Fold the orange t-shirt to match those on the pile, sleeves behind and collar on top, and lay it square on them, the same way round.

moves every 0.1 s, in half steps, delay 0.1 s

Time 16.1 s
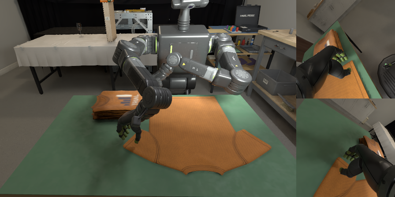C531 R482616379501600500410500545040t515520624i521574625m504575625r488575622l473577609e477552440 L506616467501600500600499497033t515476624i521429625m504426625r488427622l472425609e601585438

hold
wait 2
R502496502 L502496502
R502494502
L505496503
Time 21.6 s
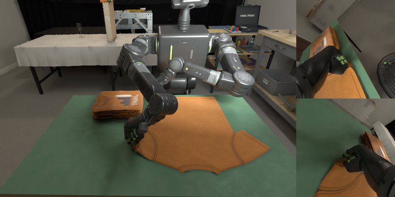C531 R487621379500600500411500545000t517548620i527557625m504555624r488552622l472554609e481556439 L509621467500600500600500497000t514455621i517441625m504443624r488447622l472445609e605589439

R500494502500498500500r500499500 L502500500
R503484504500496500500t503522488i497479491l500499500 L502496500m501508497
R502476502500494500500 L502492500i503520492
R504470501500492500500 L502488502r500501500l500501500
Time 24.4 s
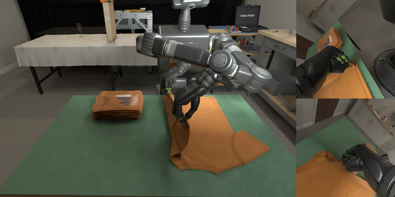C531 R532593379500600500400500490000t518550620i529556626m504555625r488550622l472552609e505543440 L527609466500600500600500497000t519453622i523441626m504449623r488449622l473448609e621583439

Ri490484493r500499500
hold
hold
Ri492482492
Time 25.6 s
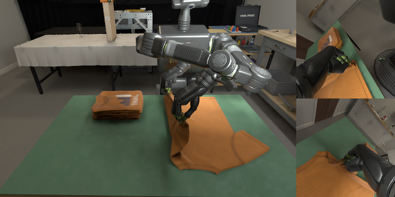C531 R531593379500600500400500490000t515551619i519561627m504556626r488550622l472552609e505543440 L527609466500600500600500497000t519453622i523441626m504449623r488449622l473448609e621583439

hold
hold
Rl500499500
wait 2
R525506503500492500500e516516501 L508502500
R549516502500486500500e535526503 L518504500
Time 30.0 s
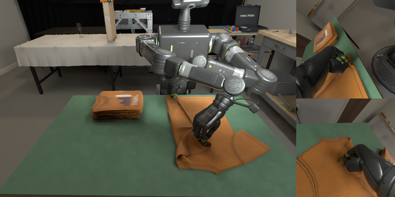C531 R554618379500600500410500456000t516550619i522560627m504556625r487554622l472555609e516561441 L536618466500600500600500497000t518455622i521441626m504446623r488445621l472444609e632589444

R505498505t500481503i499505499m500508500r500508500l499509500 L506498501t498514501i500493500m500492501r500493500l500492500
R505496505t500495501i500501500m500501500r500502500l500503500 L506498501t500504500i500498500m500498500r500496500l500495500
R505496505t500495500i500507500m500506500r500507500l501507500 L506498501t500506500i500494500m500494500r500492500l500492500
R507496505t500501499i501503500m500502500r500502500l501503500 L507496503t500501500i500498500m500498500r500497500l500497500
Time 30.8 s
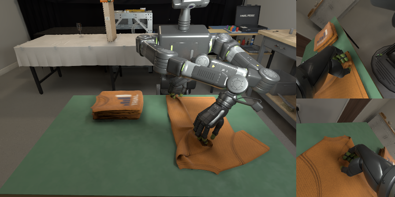C531 R557618380500600500410500456026t515526624i521567625m504567625r488568622l473570609e519561441 L539618466500600500600500497026t515473624i521433625m504433625r488432621l472430609e636588445

R510490508500496500500t500496500i500504500m500504500r500504500l500504500 L510492500t500504500i500496500m500496500r500496500l500496500
R508488509500490500500t500498500 L512490499m500498500r500498500l500498500
R506482509500486500500t500498500i500502500m500502500r500502500l500502500 L512484499m500498500r500498500l500498500
R504476511500484500500t500498500i500502500m500502500l500502500 L512480499t500502500i500498500m500499500r500499500l500499500
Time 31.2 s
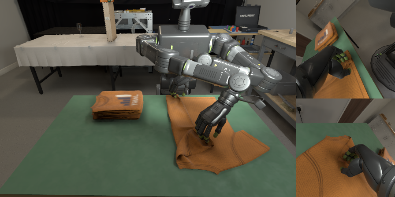C531 R559616381500600500412500453033t515523624i521571625m504571625r487571622l473573609e519560442 L542616465500600500600500497033t515477624i521429625m504429625r488428622l472426609e639587446

R505468515500482498500 L512472498i500499500m500499500r500499500l500499500e516476499
R504462518500482498500r500501499 L514468497i500499500m500499500r500499500l500499500e518472500
R504456520500482500500 L516462497
R505450522500482500500t500499500m500501500r500501500l500501500 L518458496t501501500i500499500m500499500r500499500l500499500
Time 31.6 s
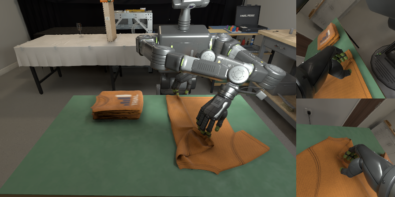C531 R560611383500600500418500443036t515521624i521573625m504573625r487573622l472575609e514556440 L545611465500600500600500497036t514479624i521428625m504428625r488427622l472425609e642583446

R505448523500482500500 L518456496
R505448522500484500500 L516456497
R501464514500490500500 L510470498
hold
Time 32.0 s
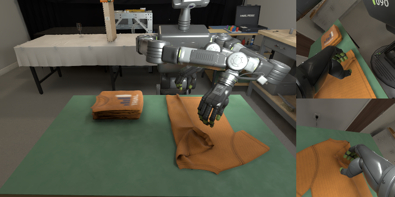C531 R562601387500600500426500433037t515521624i521573625m504573625r487574622l472576609e510549440 L548603464500600500600500497038t515479624i521427625m504427625r488426622l472425609e645577446

hold
hold
hold
R479510496500504500500 L478508505
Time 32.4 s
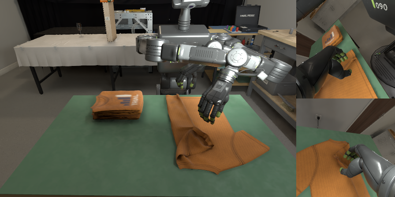C531 R562599388500600500427500432038t515521624i521573625m504573625r487574622l472576609e509548440 L549601463500600500600500497038t515480624i521427625m504427625r488426622l472425609e645576446

R458524493500508500500 L461518508
R447532489500512500500 L451524508
R453530490500512498500 L455524508
R461528492500512500500 L463524510
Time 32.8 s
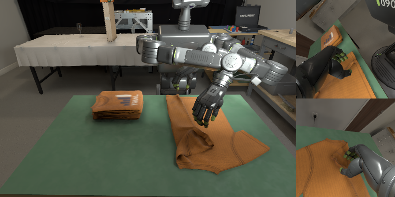C531 R555603386500600500424500435038t515521624i521573625m504573625r487574622l472576609e504550439 L543605464500600500600500497038t515480624i521427625m504427625r488426622l472425609e639578443

R468528494500512500500 L471522510
R477526497500512500500 L479522508
R485526499500512500500 L485522507
R492524500 L491524506
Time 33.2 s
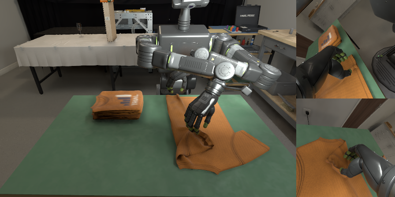C531 R549609385500600500419500442038t515521624i521573625m504573625r487574622l472576609e501554438 L537610466500600500600500497038t515480624i521427625m504427625r488426622l472425609e632582442

R498526502 L497524505
R499526504 L499526504
R499524504 L501526504
R499520504 L501522504
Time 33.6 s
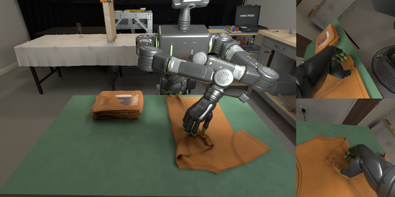C531 R548615385500600500417500445038t515521624i521573625m504573625r487574622l472576609e501557438 L536615466500600500600500497038t515480624i521427625m504427625r488426622l472425609e632585442

R501516504 L501516504
R503508505 L502508502
R505502505 L504502501
R512498508 L509500502
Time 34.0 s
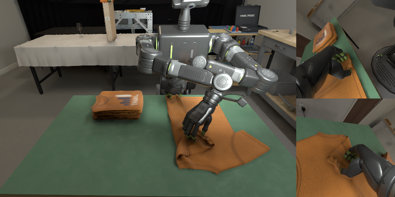C531 R548619385500600500417500445038t515521624i521573625m504573625r487574622l472576609e501559438 L536619466500600500600500497038t515480624i521427625m504427625r488426622l472425609e633588444

R516498509 L513500501
R521498512 L516498501
R523498512 L521498502
R525498511 L521498502
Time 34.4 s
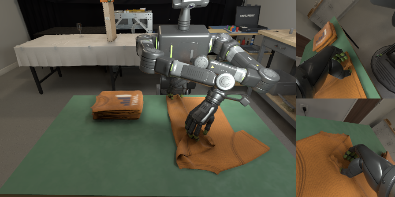C531 R551619386500600500417500444038t515521624i521573625m504574625r487574622l472576609e504559438 L539619466500600500600500497038t515480624i521427625m504427625r488426622l472425609e636588445

R525498513 L521498502
R525498513 L521498502
R525498513 L519498502
R525498511 L518500500
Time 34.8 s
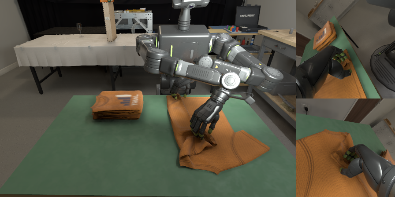C531 R557619389500600500417500444038t515521624i521573625m504574625r487574622l472576609e509560439 L544619466500600500600500497038t515480624i521427625m504427625r488426622l472425609e641587447

R527498511 L519500502
R529496510 L519498502
R529496512 L519498502
R525498513 L519498502
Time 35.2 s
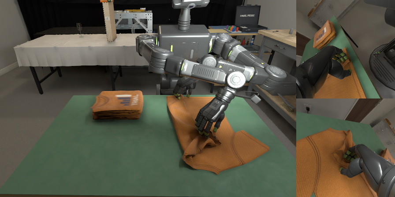C531 R563619390500600500417500445038t515521624i521573625m504574625r487574622l472576609e514560440 L548619466500600500600500497038t515480624i521427625m504427625r488426622l472425609e646587450

R519498512 L516498501
R513498512500498500500 L514498499
R504496511500494500500e496506499 L514496497500498500500
R498488511500486500500 L511490494500496500500
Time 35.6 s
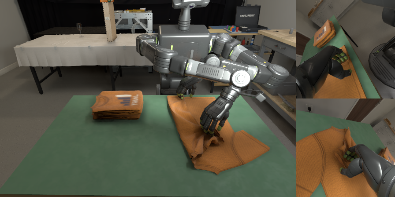C531 R567619393500600500417500444038t515521624i521573625m504574625r487574622l472576609e518560441 L552619466500600500600500497038t515480624i521427625m504427625r488426622l472425609e651586452

R496480511500480500500 L512482489500494500500
R496468511500478498500 L511474483e517474505
R494460511500478498500 L510468481500494500500
R490452512500478500500 L509460476
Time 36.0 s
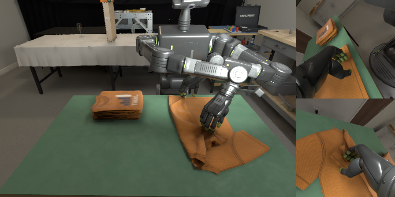C531 R567616395500600500425500434038t515521624i521573625m504574625r487574622l472576609e513558440 L554616464500600500600500500038t515480624i521427625m504427625r488426622l472425609e654583454

R489450515500478500500 L511456475500494498500
R487444515500478500500 L510452471500494498500
R486444513500480500500 L508454472500494500500
R490462510500486500500 L505468483
